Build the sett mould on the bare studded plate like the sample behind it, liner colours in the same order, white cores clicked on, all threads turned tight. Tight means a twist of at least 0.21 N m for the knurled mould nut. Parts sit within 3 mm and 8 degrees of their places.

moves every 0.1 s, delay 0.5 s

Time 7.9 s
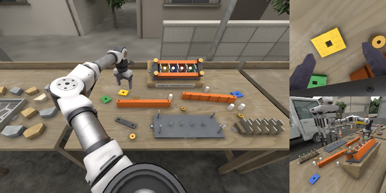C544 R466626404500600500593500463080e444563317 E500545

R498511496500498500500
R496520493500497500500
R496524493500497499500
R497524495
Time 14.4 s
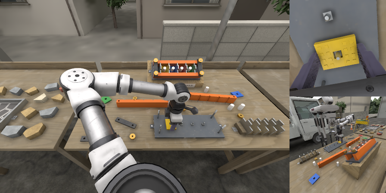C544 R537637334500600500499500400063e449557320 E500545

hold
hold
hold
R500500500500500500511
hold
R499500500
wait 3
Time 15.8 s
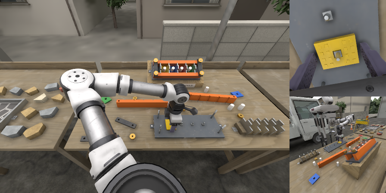C544 R536637334500600500499500400074e449558320 E500545

R465474519500491500500
R458489522500490500500
R455501524500490500500
R454506526500491501500
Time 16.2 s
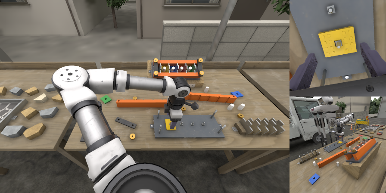C544 R533625336500600500505500400075e444550314 E500545

R454506525500491501500
R453506525500491500500
R453506525500491500500
R454507525500490501500
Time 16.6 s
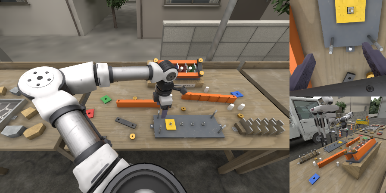C544 R517616344501600500519500402080e434549303 E500545

R454506525500490501500
R454506525500491500500
R454506525500491500500
R454507525500491501500
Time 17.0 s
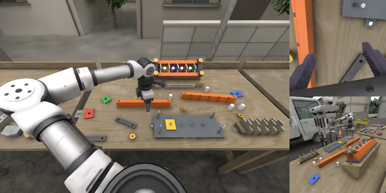C544 R497619356501600500532500405080e427552296 E500545

R454507525501491501500
R454506525501491500500
R454506525500490500500
R456506524500491501500
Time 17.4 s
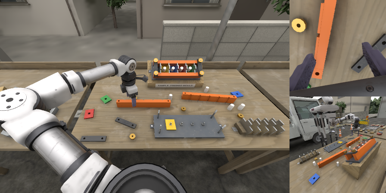C544 R477621367501600500545499411080e424556293 E500545

R458507523500492501500
R465507519501493501500
R474507514501494500500
R486504508
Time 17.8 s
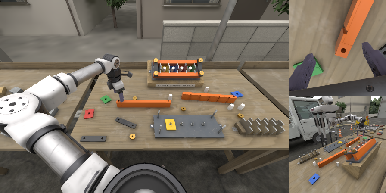C544 R456624378501600500557500418080e424559294 E500545

hold
R500500501500500501500
R501500500
R500501500
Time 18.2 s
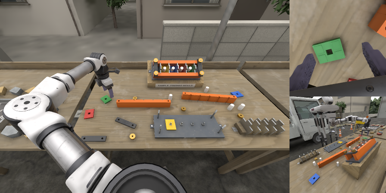C544 R440627387500600500567500426080e426563298 E500545

R496510497
R493520495
R493525496
R495525497
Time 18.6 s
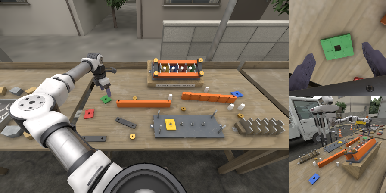C544 R437628389500600500568500427080e426564299 E500545

R498520498
R500515499
R500508500
hold
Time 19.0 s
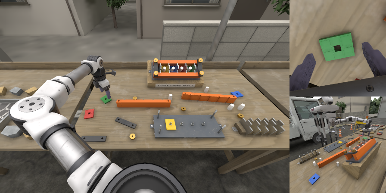C544 R436633387500600500568500427080e425567298 E500545

hold
R500500500500500500479
hold
hold
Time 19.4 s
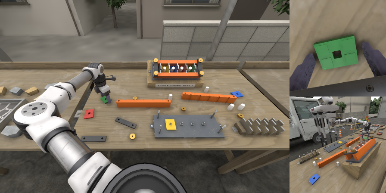C544 R435641387500600500568500427080e425570297 E500545

hold
hold
hold
R500500500500500500495
hold
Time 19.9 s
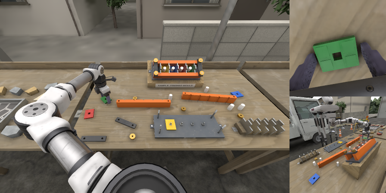C544 R435641387500600500568500427063e425570297 E500545

hold
R502487499500501500500
R508473497500502500500
R521466493500504500500
R534468488500506500500
R543474485500507500500
R547480484500507500500
R550487482499507500500
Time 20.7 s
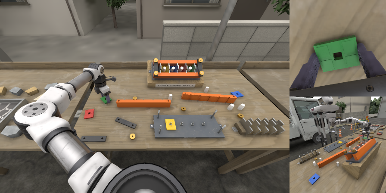C544 R435638386500600500567500426063e424567296 E500545

R551490482499508499500
R552492482500508499500
R552492482500507499500
R552492482500507500500
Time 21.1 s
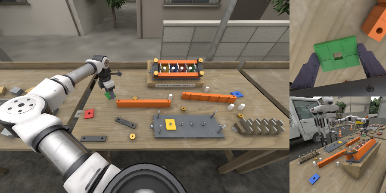C544 R451625381499600501560501420063e424559294 E500545

R552492482500507500500
R551492482500507500500
R551492482500508499500
R552492482500508499500
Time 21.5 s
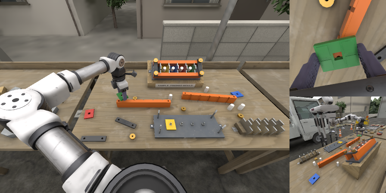C544 R473621373499600501551501414063e427555295 E500545

R552493482499507500500
R552495482499507500500
R552497482500508500500
R552500482500508499500
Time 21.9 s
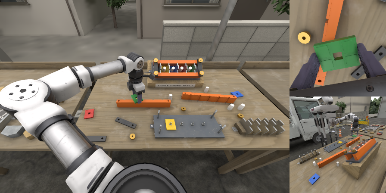C544 R495618364499600501541501409063e432551301 E500545

R552503482500507499500
R551508482500507500500
R551511482500507500500
R551512482500507499500
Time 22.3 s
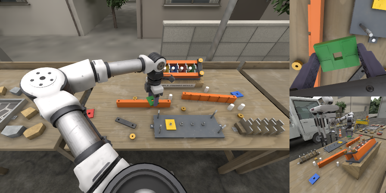C544 R518615356499600500531500405063e442548311 E500545

R550512482500507499500
R550512482500508500500
R550512482500508500500
R549512483500507500500
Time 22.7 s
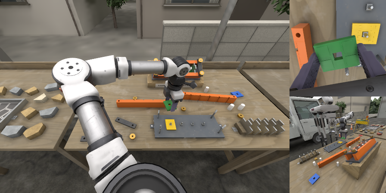C544 R541617348499600500520500402063e457548322 E500545

R545512484500506499500
R535513488500505499500
R523513492500504500500
R511508496
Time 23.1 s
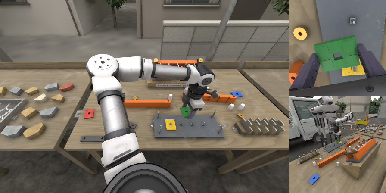C544 R562623340499600500508500400063e476551331 E500545

hold
R500500500
hold
hold
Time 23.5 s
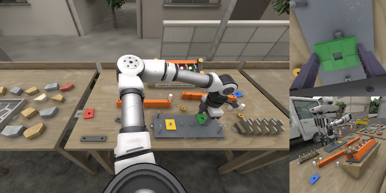C544 R580628334500600500500500400063e491555335 E500545

R500502501
R501504501
R501505501
R500505500
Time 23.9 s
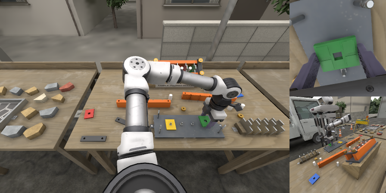C544 R582630333500600500499500400063e492555335 E500545

R500504500
R500504500
R500505500
R500505500
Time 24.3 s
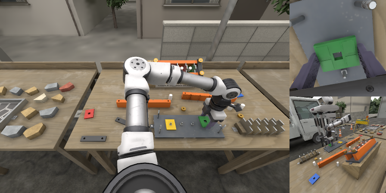C544 R582631333499600500499500400063e493556335 E500545

R500505500
R500505500
R500505500
R500505500
